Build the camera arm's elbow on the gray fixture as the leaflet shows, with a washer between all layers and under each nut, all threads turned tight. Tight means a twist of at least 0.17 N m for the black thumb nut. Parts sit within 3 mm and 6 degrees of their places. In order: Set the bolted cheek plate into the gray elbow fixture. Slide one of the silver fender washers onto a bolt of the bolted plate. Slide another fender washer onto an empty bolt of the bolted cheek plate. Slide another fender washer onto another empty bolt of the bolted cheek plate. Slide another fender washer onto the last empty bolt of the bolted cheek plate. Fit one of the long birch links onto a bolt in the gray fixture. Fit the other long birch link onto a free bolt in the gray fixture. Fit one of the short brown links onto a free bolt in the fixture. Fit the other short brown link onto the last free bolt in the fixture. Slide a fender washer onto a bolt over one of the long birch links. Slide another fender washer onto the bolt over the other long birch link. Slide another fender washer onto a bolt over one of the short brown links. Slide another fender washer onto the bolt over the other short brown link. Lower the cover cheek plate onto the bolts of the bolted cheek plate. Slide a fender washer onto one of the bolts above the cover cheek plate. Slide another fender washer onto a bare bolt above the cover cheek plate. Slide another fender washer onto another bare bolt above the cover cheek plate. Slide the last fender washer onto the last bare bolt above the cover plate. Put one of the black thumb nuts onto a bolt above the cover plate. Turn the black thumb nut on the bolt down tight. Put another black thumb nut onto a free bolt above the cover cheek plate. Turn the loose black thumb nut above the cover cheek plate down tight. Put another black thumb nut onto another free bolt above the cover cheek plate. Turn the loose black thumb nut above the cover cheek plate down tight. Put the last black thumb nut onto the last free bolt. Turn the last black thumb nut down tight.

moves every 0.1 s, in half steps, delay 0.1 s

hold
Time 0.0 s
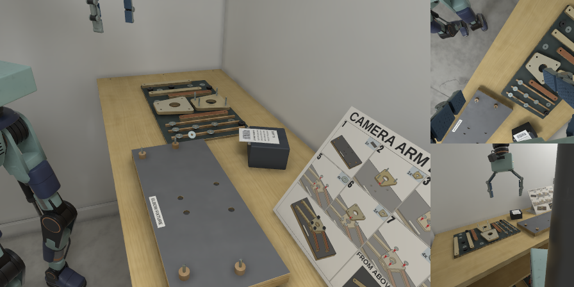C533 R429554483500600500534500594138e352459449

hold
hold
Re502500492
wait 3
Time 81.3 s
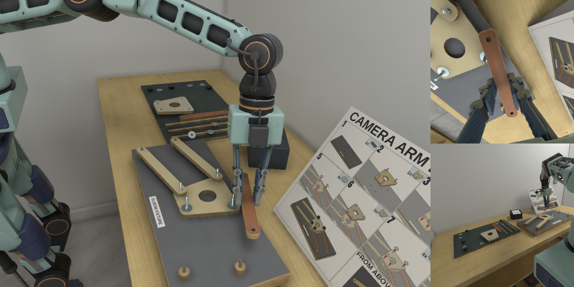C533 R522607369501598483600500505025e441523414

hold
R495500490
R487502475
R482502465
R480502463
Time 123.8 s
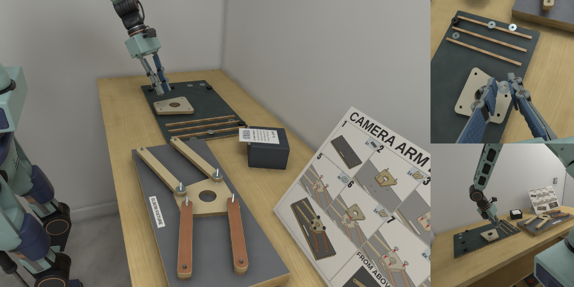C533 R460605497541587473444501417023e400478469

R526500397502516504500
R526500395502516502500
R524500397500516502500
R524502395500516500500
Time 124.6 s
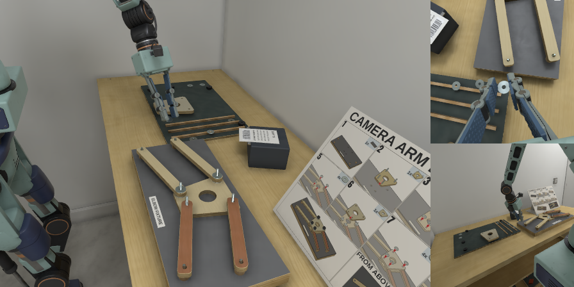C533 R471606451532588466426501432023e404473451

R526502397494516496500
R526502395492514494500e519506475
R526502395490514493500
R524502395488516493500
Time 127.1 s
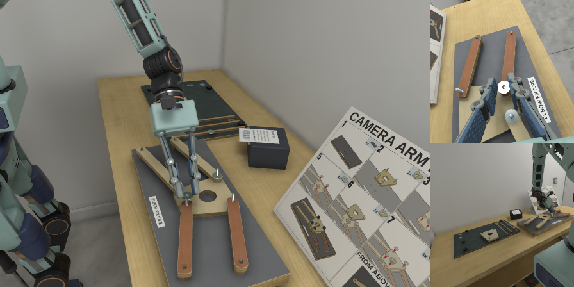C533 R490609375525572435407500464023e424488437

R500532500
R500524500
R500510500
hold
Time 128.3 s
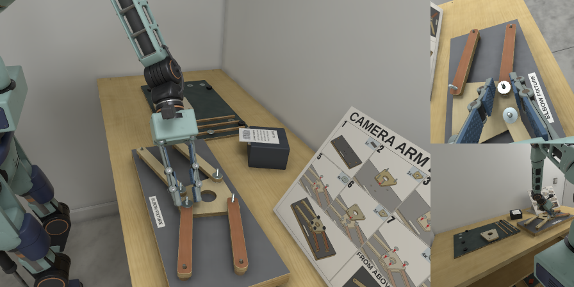C533 R490615375525572435407500464031e427492438

R501452518504512500500
R504462538508522502500
R509478557510530503500
R506494564510534503500
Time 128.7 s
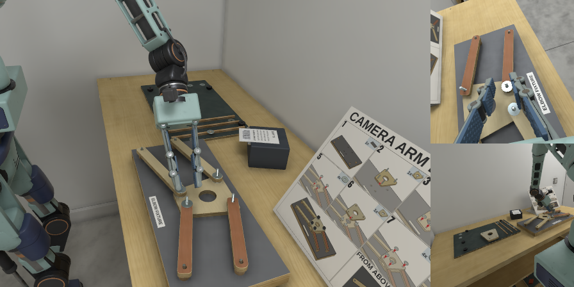C533 R490606379519574435404501472031e423486436

R506502568512536503500
R508502569512536503500
R506502566512534501500
R506502568512534499500
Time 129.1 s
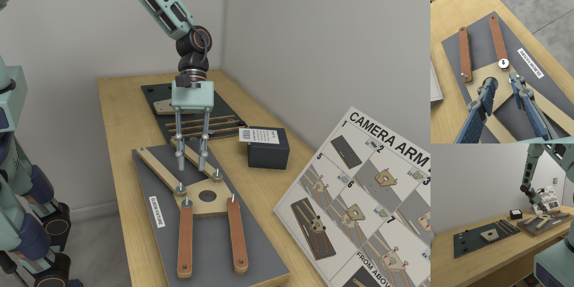C533 R492605394501579439400500498031e426490437

R506502566512536499500
R508502567512536499500
R508500567512534497500
R508500567512534495500
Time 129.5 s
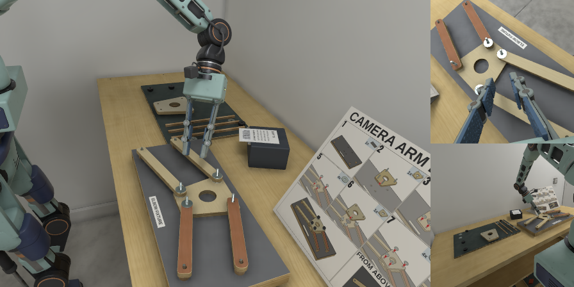C533 R493605408487584448403500525031e430496438

R508500567510536495500
R508502567510536497500
R508502567510536495500
R508500567510536493500
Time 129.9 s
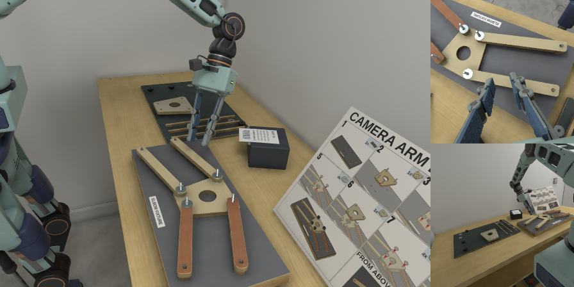C533 R495605423477589460413500549031e434502441

R508500567510534493500
R508502567510534493500
R508502567508536492500
R508500569509536490500
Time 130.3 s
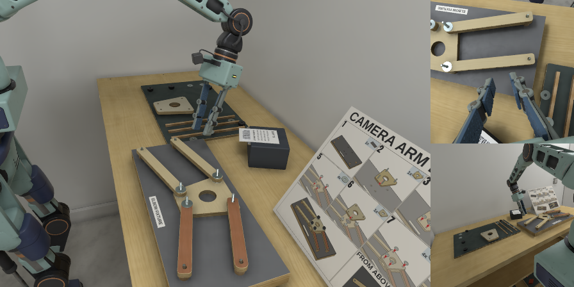C533 R496605438473593473429500570031e436506443

R508500569509536488500
R508500567507534490500
R510500567505534490500
R510504567505536488500
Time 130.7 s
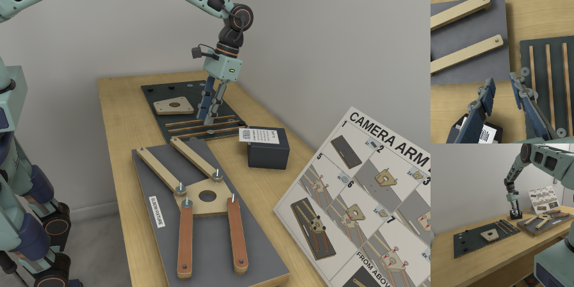C533 R498605453475596485450500587031e436507446

R508510567505536488500
R508520563505534488500
R507548550505526490500
R504570532502516494500
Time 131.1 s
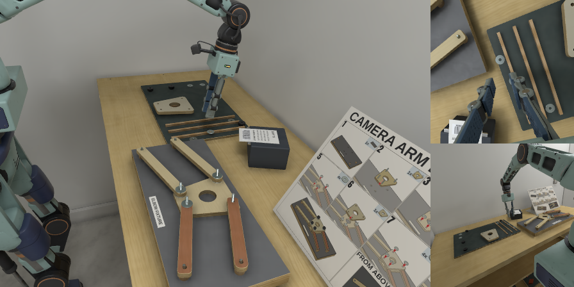C533 R500608467481598494475501597031e435507450

R501564516502508498500
R502540504
R500518498
R500508498
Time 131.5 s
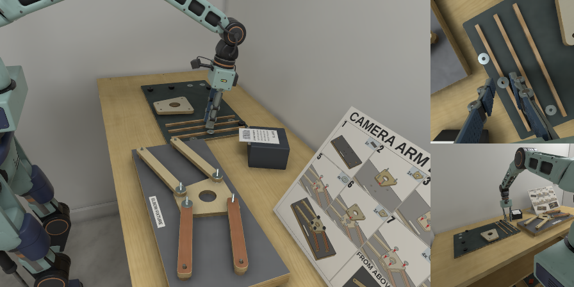C533 R501620472482598497483500599031e437513452

hold
hold
hold
R498512500
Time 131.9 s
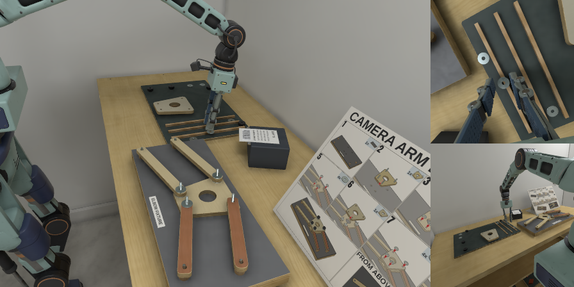C533 R501621472483598497483500599031e437513452

R498524500
R498526500
R500520500
R500512500
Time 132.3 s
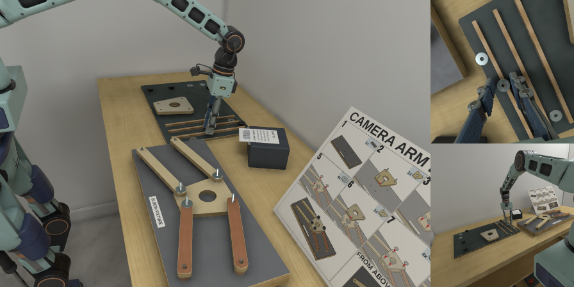C533 R501625472483598497483500599031e438515452

hold
hold
R500500500500500500489
hold
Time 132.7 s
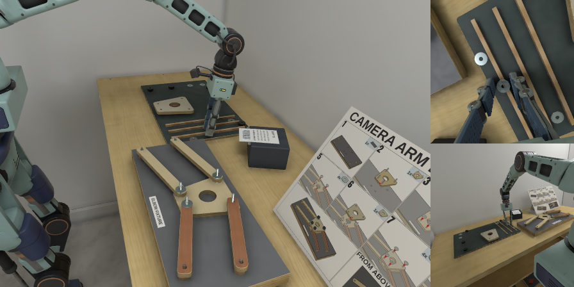C533 R501626472483598497483500599031e438516453

hold
hold
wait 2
R500478500
R500452498
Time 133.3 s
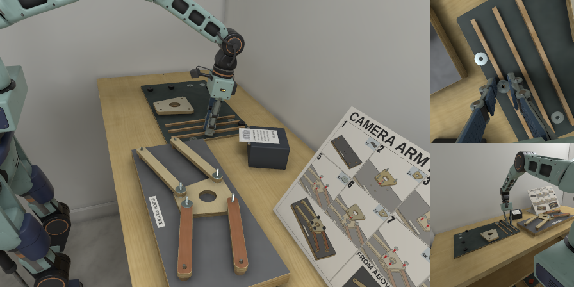C533 R501626472483598497483500599023e438516453

R500422492500498500500
R499410480500492500500
R499424452500482500500
R495452422500470500500
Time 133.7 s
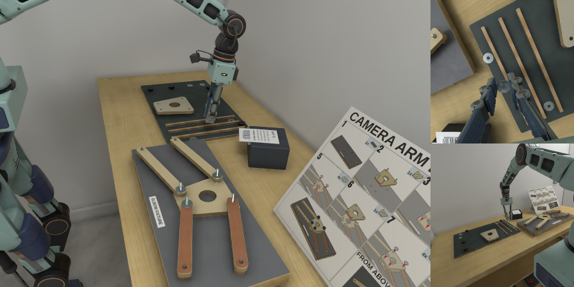C533 R501612470483599497480500598023e435507451

R496478402500464502500
R496494398500464502500
R498502398498464500500e495482446
R498502400498462500500e493484448
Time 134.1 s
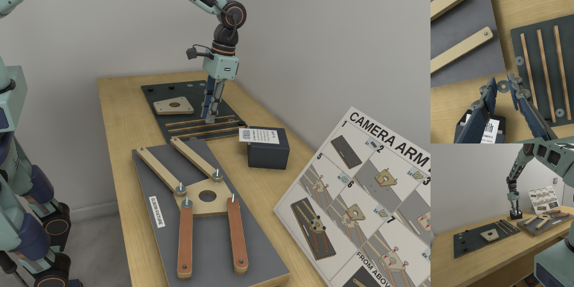C533 R500605450484599493457499590023e432500441

R500500400500462500500
R504500402500462500500
R510500402500462500500
R514500405500462500500
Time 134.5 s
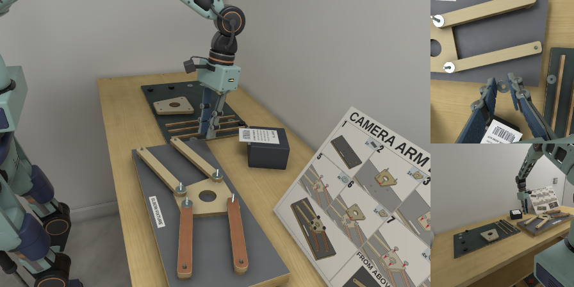C533 R500605428487599489433500574023e431497430

R519502407500464500500
R523502407498462500500
R525500409498462498500
R529500412500462498500
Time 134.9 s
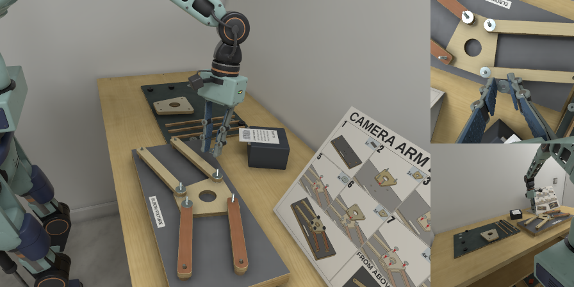C533 R504606408490598486415499553023e431499420

R531500412500462500500
R533502412500462500500
R533502414500464498500
R529502420500466498500
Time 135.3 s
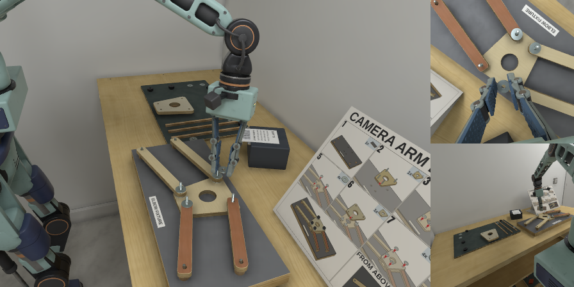C533 R510606389495599484404499526023e433505410

R521508445498476498500
R512514473498488498500
R505512490
R502506496500498500500
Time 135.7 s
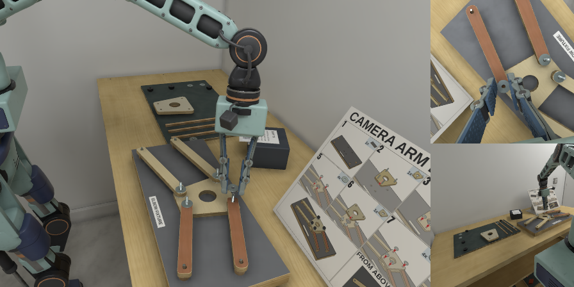C533 R515607376498599483400500509023e434511404

hold
R500500500
hold
hold
R502504502
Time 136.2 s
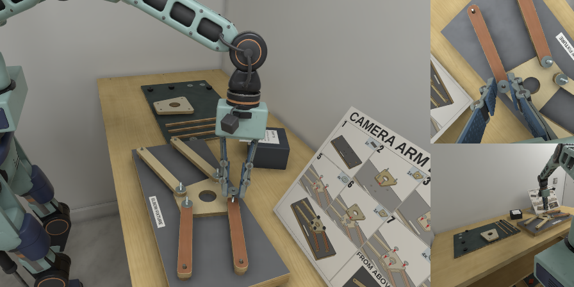C533 R515608376499599483400500508023e434512404

R502508502
R502510502
R500508502
R500508500
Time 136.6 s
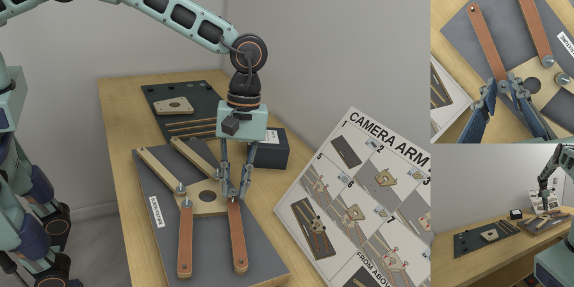C533 R515609376498599483400500508023e435513404

R500512500
R500522500
R500528500
R500520500
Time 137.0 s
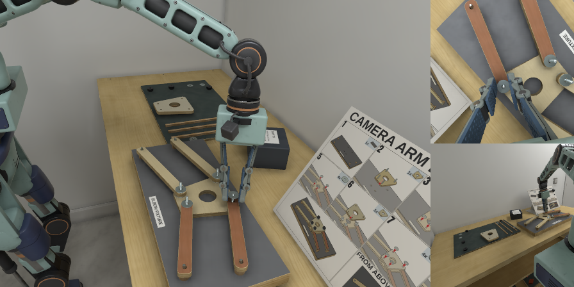C533 R515612376499599483400500508023e435514404

R500510500
hold
hold
R500500500500500500510
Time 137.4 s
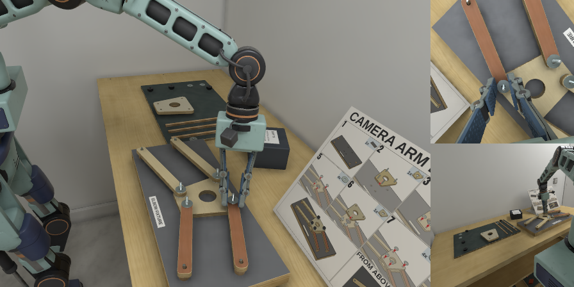C533 R515615376499599483400500508023e436515404

R500500500500500500507
hold
hold
R500496500
